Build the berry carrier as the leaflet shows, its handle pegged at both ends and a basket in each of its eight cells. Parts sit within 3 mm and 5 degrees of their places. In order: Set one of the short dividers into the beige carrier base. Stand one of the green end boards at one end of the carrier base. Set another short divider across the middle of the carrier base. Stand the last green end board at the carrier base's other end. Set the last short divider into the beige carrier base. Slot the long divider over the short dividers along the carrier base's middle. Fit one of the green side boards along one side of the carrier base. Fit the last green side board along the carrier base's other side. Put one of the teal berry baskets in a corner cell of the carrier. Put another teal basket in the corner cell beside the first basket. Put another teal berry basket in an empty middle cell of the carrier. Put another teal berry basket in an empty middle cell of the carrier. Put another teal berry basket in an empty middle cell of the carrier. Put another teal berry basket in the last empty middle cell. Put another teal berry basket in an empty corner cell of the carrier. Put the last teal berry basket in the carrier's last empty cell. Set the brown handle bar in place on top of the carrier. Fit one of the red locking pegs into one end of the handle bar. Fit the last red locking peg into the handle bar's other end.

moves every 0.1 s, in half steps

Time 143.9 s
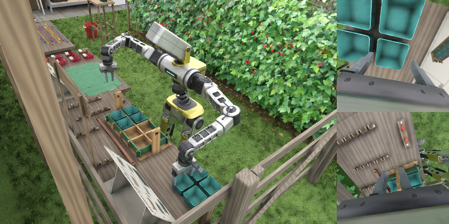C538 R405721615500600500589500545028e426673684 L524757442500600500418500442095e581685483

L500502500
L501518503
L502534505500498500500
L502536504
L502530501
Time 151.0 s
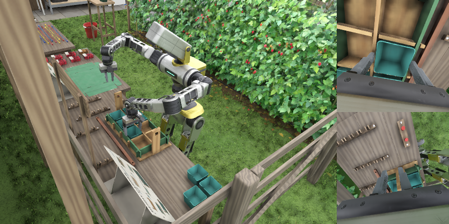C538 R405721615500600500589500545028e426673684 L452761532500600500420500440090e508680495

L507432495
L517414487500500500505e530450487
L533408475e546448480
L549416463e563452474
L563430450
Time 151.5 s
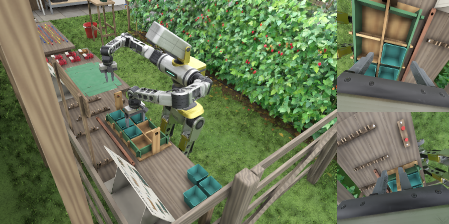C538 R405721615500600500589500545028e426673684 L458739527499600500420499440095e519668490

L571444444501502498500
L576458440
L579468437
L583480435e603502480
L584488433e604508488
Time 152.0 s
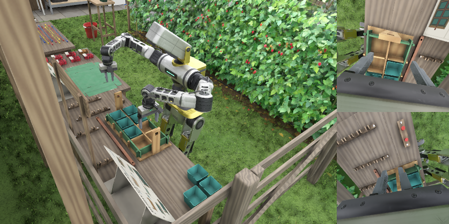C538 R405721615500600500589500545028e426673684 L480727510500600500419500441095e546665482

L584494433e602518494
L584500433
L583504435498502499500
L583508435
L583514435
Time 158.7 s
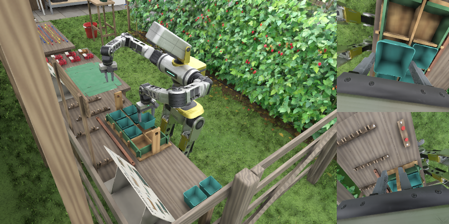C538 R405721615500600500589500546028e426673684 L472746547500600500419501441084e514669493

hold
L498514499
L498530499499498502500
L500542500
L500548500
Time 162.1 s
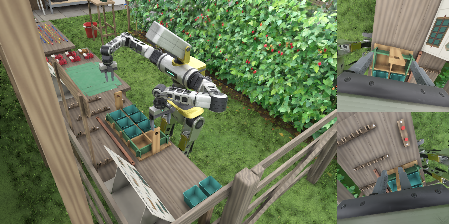C538 R405721615500600500589500545028e426673684 L496723501505600493419500441095e562665482

L552496405493500496500
L552502405496500495500
L549506406496500495500
L549510406493500496500
L551512407493500496500
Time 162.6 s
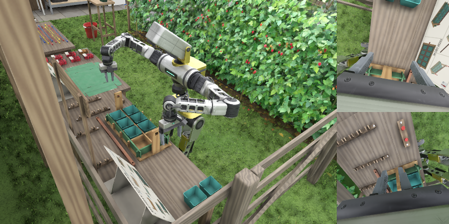C538 R405721615500600500589500545028e426673684 L510724474509599489419500441095e577673483

L551516407495502497500
L549522406495502497500e527514509
L548528408495500497500e519512506
L546530411495500497500e511508504
L545538413495500497500
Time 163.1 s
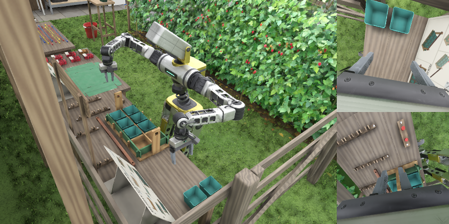C538 R405721615500600500589500545028e426674684 L524731449511598485419501442095e584678485

L544544415495500497500
L542554418495500497500
L538562425495502497500
L530572439
L521576455496500500500
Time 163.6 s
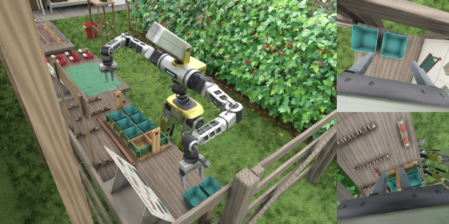C538 R405721615500600500589500545028e426674684 L535746428514597482418501442095e582681484

L510562474
L501544489
L498522496
hold
L497500501
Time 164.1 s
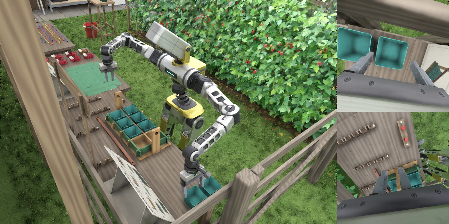C538 R405721615500600500589500545028e426673684 L537757424514597481418500442095e579683483

L499500502
L499504502
L502518504
L503532506
L502536504500498500500
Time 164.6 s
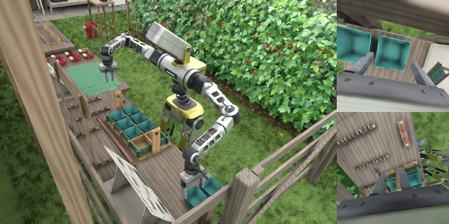C538 R405721615500600500589500545028e426673684 L537760425514597481419500442095e579684483

L499532502
L500518500
hold
L500500500
L500500500500500500497
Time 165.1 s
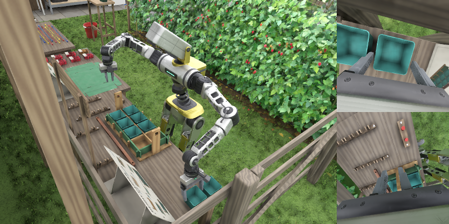C538 R405721615500600500589500545028e426673684 L537765425514597481419500441095e578685482

hold
hold
L500500500500500500497
hold
L500500500500500500497
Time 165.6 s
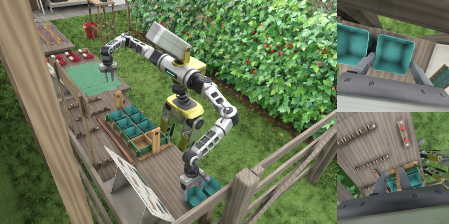C538 R405721615500600500589500545028e426673684 L537765425514597481419500441086e578685482

hold
L500500500500500500497
hold
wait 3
L499480502
L494460506
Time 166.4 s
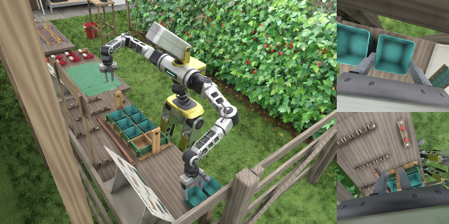C538 R405721615500600500589500545028e426674684 L537763425514597481419500441085e579685482

L481440521
L468428540
L459426552
L450432559
L446438563
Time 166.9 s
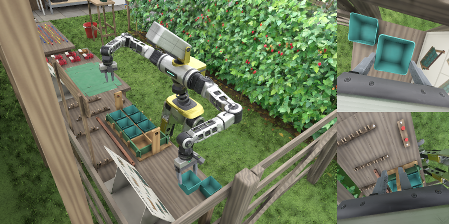C538 R405721615500600500589500545028e426673684 L528745437514597480419500441085e582681484

L444440567
L443444571
L443446571e472472493
L442450570
L439452571
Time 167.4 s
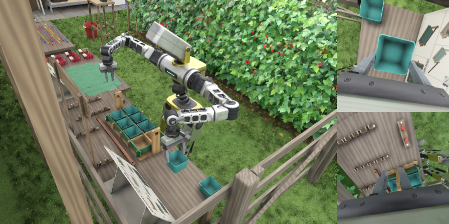C538 R405721615500600500589500545028e426673684 L512729456514597480419500441085e575675482

L438454573
L440454574
L440456574e441464499
L439460576e435460502
L436462576e431464504
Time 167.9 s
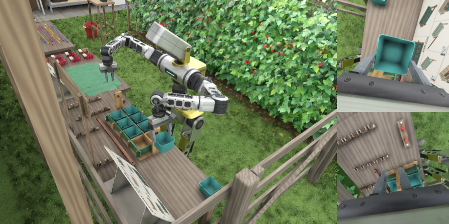C538 R405721615500600500589500545028e426673684 L495717477514597480419500441085e559666481

L436464576502498501500e428466510
L438468577
L435472578
L434478580
L434488580e419476530
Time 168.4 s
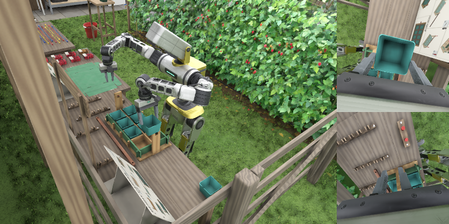C538 R405721615500600500589500545028e426673684 L477708499514597481420500441085e538658486

L436504576e421482533
L443522569
L462548547
L479572525
L493592508
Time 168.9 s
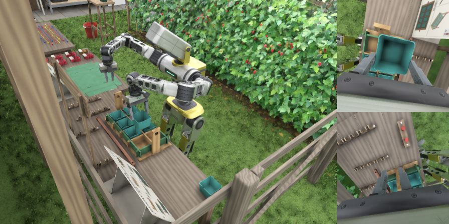C538 R405721615500600500589500546028e426674684 L465718514514597481420500440085e521660492

L499602502e487542490
L500600500e485540494
L500592500500500500500e487542495
L501572498e490534497
L501548498
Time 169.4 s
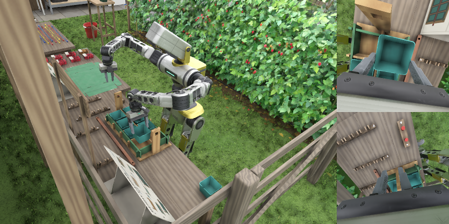C538 R405721615500600500589500545028e426674684 L465743515515597481420500440085e517671490

L500522500
hold
hold
L497512501
L497528501
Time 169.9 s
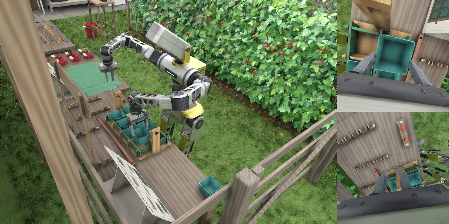C538 R405721615500600500589500545028e426674684 L465747515514597481420500440085e516673490

L499542502
L501548503
L500546500
L501538498
L500528500
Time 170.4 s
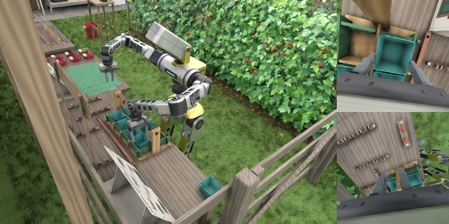C538 R405721615500600500589500545028e426674684 L464759515514597481420500440085e514680490

L500520500
L500512500
hold
hold
hold
L500498500500500500505
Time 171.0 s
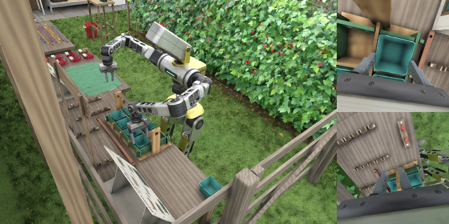C538 R405721615500600500589500545028e426674684 L465762515514597481420500441085e514681490

hold
hold
hold
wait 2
L500486500
L502468501e505478498
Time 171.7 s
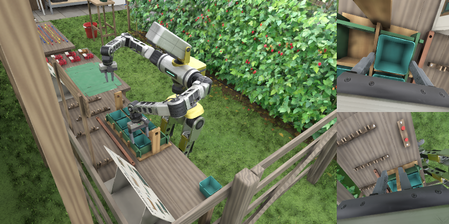C538 R405721615500600500589500545028e426674684 L465760515514597481420500440090e514681490

L513454501e515468495
L530446496500498500505e530466487
L553444484502486501500e558466475
L570446471503476502500
L581454459505470503500
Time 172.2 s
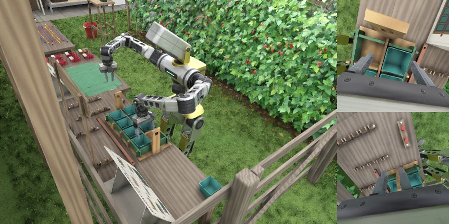C538 R405721615500600500589500545028e426673684 L475746512515598483426500433095e527672485

L583466451503466502500
L581476447502464504500
L579484446502464504500e608500488
L576488447502464504500
L574490447502464504500
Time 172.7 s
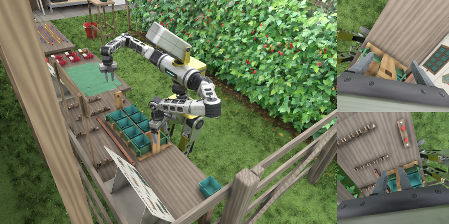C538 R405721615500600500589500545028e426674684 L498740497515599492452500412095e557672480

L572494446502466504500
L569498447502466504500
L566500448502464505500
L566500445500464504500
L564502444500464504500
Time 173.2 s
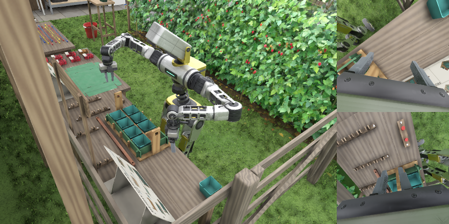C538 R405721615500600500589500545028e426674684 L517739482511599498485500401095e583680484

L564504444500464504500
L565506443500466504500
L565508443500466504500
L566512441498464503500
L567514439498464503500
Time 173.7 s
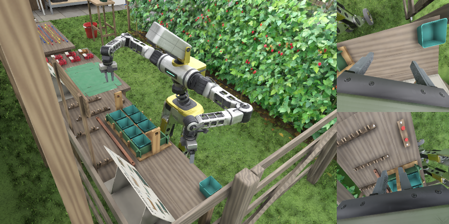C538 R405721615500600500589500545028e426674684 L535741466506600501519500402095e598687492

L569516436497466505500
L568520433497466505500
L567526430497466505500
Re500498500 L566532429498468503500e508512509
L559540432498474503500
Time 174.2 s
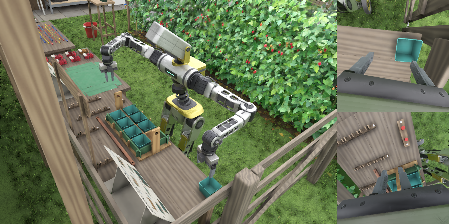C538 R405721615500600500589500545028e426673684 L554747447501600501550501413095e604690497

L546546439496480502500
L526544458497488501500
L507534476
L499518490
L499506497
